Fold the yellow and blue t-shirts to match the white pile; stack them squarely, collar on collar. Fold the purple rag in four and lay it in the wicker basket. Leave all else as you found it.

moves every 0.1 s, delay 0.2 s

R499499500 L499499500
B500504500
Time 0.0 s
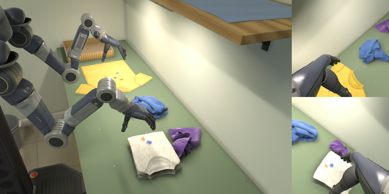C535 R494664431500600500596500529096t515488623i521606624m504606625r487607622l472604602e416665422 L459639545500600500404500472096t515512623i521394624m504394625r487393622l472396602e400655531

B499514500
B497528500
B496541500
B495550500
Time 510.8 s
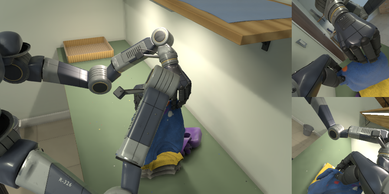C535 R500622402496599513472487595002t515533625i524550625m503550626r487548622l472549609e488619314 L528623411505599487464514592004t514466625i519447626m504448626r487452622l472451610e457620450

B501493500
hold
hold
hold
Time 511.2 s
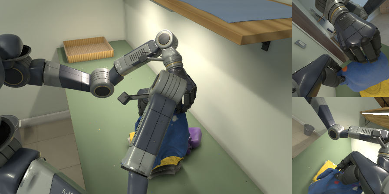C535 R501622398496599513472487595002t515533625i524550625m503550626r487548622l472549609e490619310 L530622408505599487464514592004t514466625i519447626m504448626r487452622l472451610e459620447

hold
hold
hold
hold
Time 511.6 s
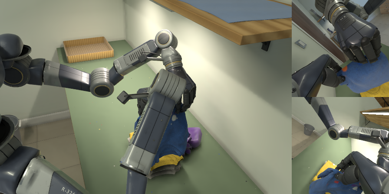C535 R501622398496599513472487595002t515533625i524550625m503550626r487548622l472549609e490619310 L529623408505599487464514592004t514466625i519447626m504448626r487452622l472451610e459620447

hold
hold
hold
hold
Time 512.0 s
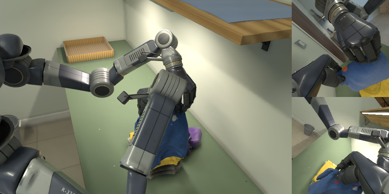C535 R501622398496599513472487595002t515533625i524550625m503550626r487548622l472549609e490619310 L529622408505599487464514592004t514466625i519447626m504448626r487452622l472451610e459620447

hold
hold
hold
hold
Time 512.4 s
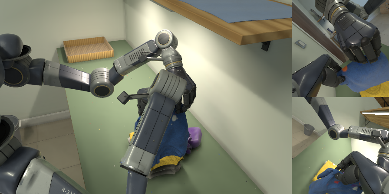C535 R501622398496599513472487595002t515533625i524550625m503550626r487548622l472549609e490619310 L529622408505599487464514592004t514466625i519447626m504448626r487452622l472451610e459620447

hold
hold
hold
hold
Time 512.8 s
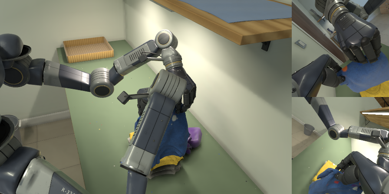C535 R501622398496599513472487595002t515533625i524550625m503550626r487548622l472549609e490619310 L529622408505599487464514592004t514466625i519447626m504448626r487452622l472451610e459620447

hold
hold
hold
R499504500 L498504500
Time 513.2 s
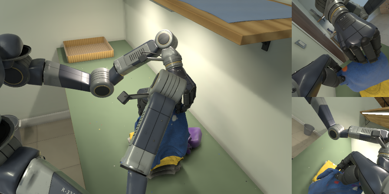C535 R501622398496599513472487595002t515533625i524550625m503550626r487548622l472549609e490619310 L529622408505599487464514592004t514466625i519447626m504448626r487452622l472451610e459620447

R499509501499501500500 L499509501
R498514502498502499500 L499514502
R498518504498502499500 L498518502500501500500
R498518505498502499500 L498518503
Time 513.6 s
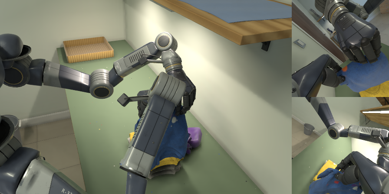C535 R501626399497599511473489596002t515533625i524550625m503550626r487548622l472549609e489621310 L529626408505599487464514592004t514466625i519447626m504448626r487452622l472451610e458622447

R497517506497501499500 L498516505
R496515509497501499500 L496515507
R495513512498501499500 L495514510
R494512514497500499500 L494512514
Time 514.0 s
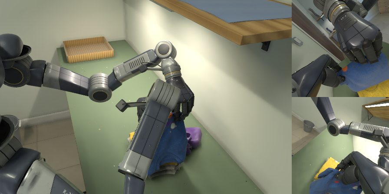C535 R501634401498600507475493597002t515533625i524550625m503550626r487548622l472549609e488624311 L529634410505599487465514592004t514466625i519447626m504448626r487452622l472451610e455627448

R493512516497500499500e504497511 L494511516499500500500
R494511517497500499500 L493512516
R494511516497500499500 L493512516
R494512515497500499500 L494512515499500499500
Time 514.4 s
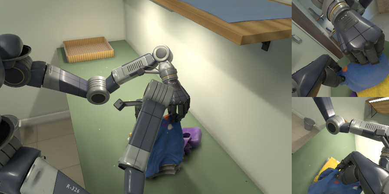C535 R499640408499600502475498597002t515533625i524550625m503550626r487548622l472549609e490623316 L527640417505599486464515592004t514466625i519447626m504448626r487452622l472451610e452632451

R494513515497500499500 L494512515
R494512515497500499500 L494512515499501500500
R494512514497500499500 L494511514499501500500
R494512514497500499500 L494512514499500500500
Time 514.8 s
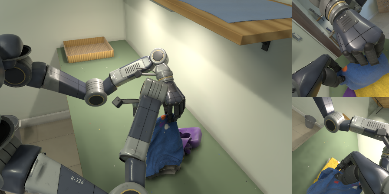C535 R496646415500600497475503597002t515533625i524549625m503550626r487548622l472549609e491623322 L525646424506599484465517592004t514466625i519447626m504448626r487452622l472451610e449636453

R494512514497500499500 L494512514
R494512514497500499500 L494513514499500499500
R494512514497500499500 L495513513499500499500
R495513514497500499500e501496514 L495513514498500500500
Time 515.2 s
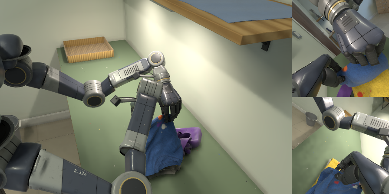C535 R494651421502600492475508597002t515532625i524549625m503550626r487547622l472549609e491623329 L523652430507598483465519592004t514466625i519447626m504448626r487452622l472451610e446639456

R495513514497500499500e500497514 L495513513498500500500
R495513513497500499500 L495513513498500499500
R494514513497500499500 L494513513
R494514513497500498500 L494513512499500499500
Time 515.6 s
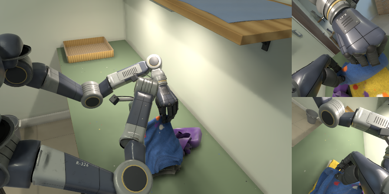C535 R493658427503599487475513596002t515532625i524549625m503550626r487547622l472549609e491622336 L521658436507598480466522591004t514466625i519447626m504448626r487452622l472451610e443642457

R495514512497500498500 L495514512498500499500
R496515511497500499500 L495515511497500499500
R496515510497500499500 L496515510498500499500
R496512508497500499500 L497512508498500499500
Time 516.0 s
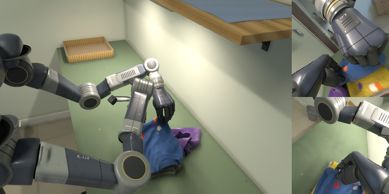C535 R491664433504598482476519595002t515532625i524549625m503550626r487547622l472549609e490623343 L519664442509597476466525591004t514466625i519447626m504448626r487452622l472451610e439645459

R497508505498500499500 L497508505
R498504502499500499500 L498504502
hold
hold
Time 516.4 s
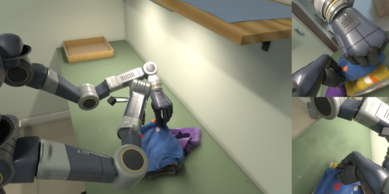C535 R490669436506597478476523594002t515532625i524549625m503550626r487547622l472549609e489623347 L518669445510596474466528590004t514466625i519447626m504448626r487452622l472451610e438646460

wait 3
R500499498
L499499498
hold
hold
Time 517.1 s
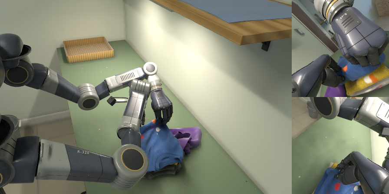C535 R490669436506597478476523594002t515532625i524549625m503550626r487547622l472549609e489623347 L518669445510596474466527590004t514466625i519447626m504448626r487452622l472451610e438646459

hold
hold
R499499501499500500500 L499499501499500500500
R498499503 L498499502
R496500505499500500500 L497500504499499499500
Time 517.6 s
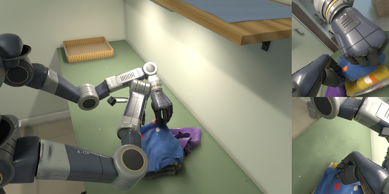C535 R490669436506597478476523594002t515532625i524549625m503550626r487547622l472549609e489623347 L518669444510596474466528590004t514466625i519447626m504448626r487452622l472451610e438645460

R496501505498500499500 L496501505498499499500
R496501506498500499500 L496501505498500499500
R496502506498500499500 L496502504498501499500
R496503505498500499500m501492497 L496503504498500499500
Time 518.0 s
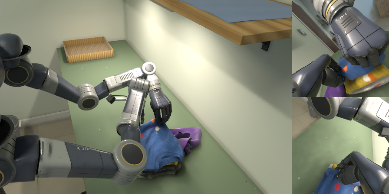C535 R489669438506597475476526594002t515532625i524549625m503550626r487547622l472549609e488622351 L517669447511595471466531589004t514466625i519447626m504448626r487452622l472451610e437646460

R496503504498500499500 L496503504498500499500
R496503503 L497502502
R498502502499500500500t502525491 L498502501499500500500
R499501500
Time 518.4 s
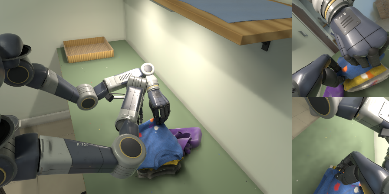C535 R488671441508596472476529593002t515532626i524549625m503550627r487547621l472549609e487621355 L516671449512594469467534588004t514466625i519447626m504448626r487452622l472451610e436647461

hold
L499499499
hold
Ri496488495
Rt502518494i497494497m501498497r500505501l499505501 Lt502484494i502508497m500501498r500496500l499495500
Rt501504498i498506500m501510500r499515501l499512501 Lt501498498i502493501m500492500r500487500l498484501
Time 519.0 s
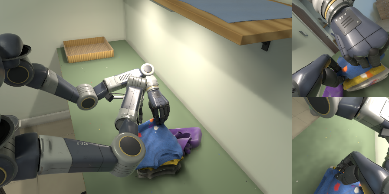C535 R487671441507596472476529593002t515532625i524549625m503550627r487547621l472549609e487621355 L516671449512594468467534588004t514466625i519447626m504448626r487452622l472451610e436647461

Rt501495499i499517501m501514500r499517500l499519501 Lt501508499i502487499m500488499r500484500l499483501
Rt501493499i499518500m501514499r501512499l500514500 Lt501510500i500484500m500486500r501488499l501484500
Rt501491500i498516498m500510499r501508499l501507499 Lt500511500i500488498r500491499l502492499
Rt500496500i499506499m500505499l501504499 Lt500504500i500495499m500495500r500494500
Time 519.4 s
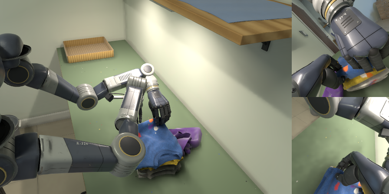C535 R487671441507596472476529593018t515529624i522562626m504563626r487563622l471566610e487621355 L516671449512594468467534588021t515471624i521435626m504436625r487437622l471433610e436647461

Rt500499500i500501500 Li500500499m500499500r500496500
Ri500498501 Lt500499500i500502500m500501500
Rt500501500
hold
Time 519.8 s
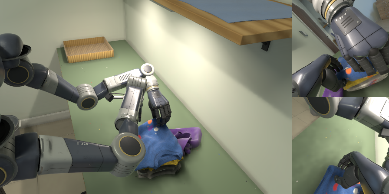C535 R487671441507596472476529593027t515526624i521568625m504568625r488567621l472570609e487621355 L516671449512594468467534588030t515476624i521431625m504431625r488431622l472430610e436647461

hold
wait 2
R498498501e501496502 L498498502499500499500
R498497503 L497497505
R497494506501500500500 L496495508498500499500
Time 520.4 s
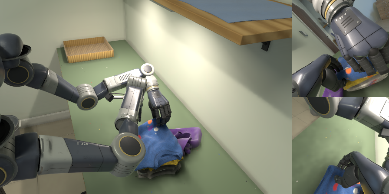C535 R487671441507596472476529593026t515526624i521567626m504568625r488568621l472570609e487621356 L516671449512594467467535588028t515475624i521432625m504432625r488431621l472430610e436647461

R496492508502500501500 L495493511498500499500
R496492509503501501500 L495493512499499500500
R495492509503501500500 L496492512499498500500
R495490507503501500500 L497491511
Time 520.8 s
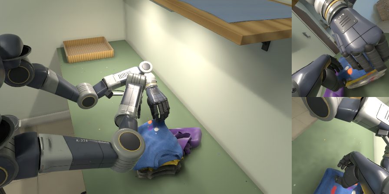C535 R486668445506596474476527593026t515526624i521567626m504568625r488568621l472570609e487619358 L514669454514593465467537587028t515475624i521432625m504432625r488431621l472430610e436646463

R495489506504501501500 L497491510501498500500
R495489504504502501500 L499491508502497501500
R494489502505504501500 L500490506503496501500
R494488501505504501500 L501488506504496501500
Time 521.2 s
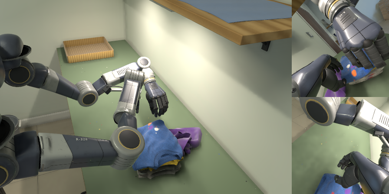C535 R484664449505598479478522595026t515526624i521567626m504568625r488568621l472570609e487619359 L514665459514593466463537586028t515475624i521432625m504432625r488431621l472430610e435645465

R493487500505504501500 L502488505504496502500
R493486500505504501500 L503488505503495502500
R493486499505504501500e503498492 L504489504503495502500
R493488498504503501500 L504490503503496501500
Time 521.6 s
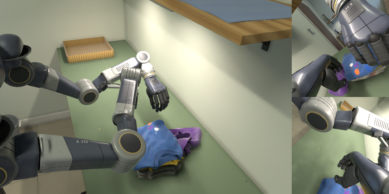C535 R481658450502599486484514598026t515526624i521567626m504568625r488568621l472570609e488619356 L515660463514595472457531585028t515475624i521432625m504432625r488431621l472430610e436643467

R495491497503502500500 L503492501502498500500
L501496500501499501500
hold
R499500499
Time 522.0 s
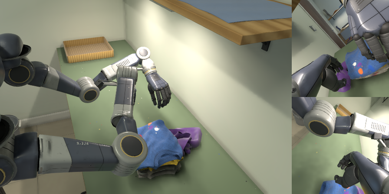C535 R479655450501600491487509599026t515526624i521567626m504568625r488568621l472570609e489619353 L517657464514596476453528584028t515475624i521432625m504432625r488431621l472430610e437641467

hold
R498498498 L499499498t500504500i500496500m500496500r500496500l500495500
R497495495502502500500 L503499498501498500500
R495492491504504500500 L508499499502496501500t500503500
R492489485506506500500 L514498499503494502500
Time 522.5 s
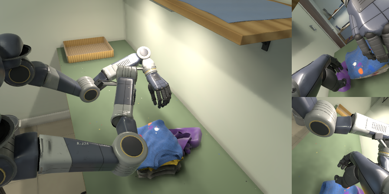C535 R479654449501600491488509599026t515526624i521567626m504568625r488568621l472570609e489619353 L517657464513596476452528583032t515477624i521430625m504430625r488429621l472427610e437641467

R490486481508508500500 L518498498504492502500
R490485479509509500500 L519499497504491502500
R490486479509509500500e502508474 L518499497504490502500
R490489479508509501500e501507474 L517498496504491502500
